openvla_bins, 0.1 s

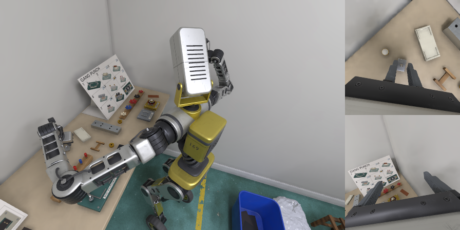R 85 -372 1040, -79 -21 57, 59 -48 65, 110. L -557 152 853, -25 42 87, 94 -11 32, 26. Base. Camera 787, 13 -75 -65

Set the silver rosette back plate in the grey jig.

128 128 128 128 128 128 255 128 131 131 128 128 128 61 128 128 128
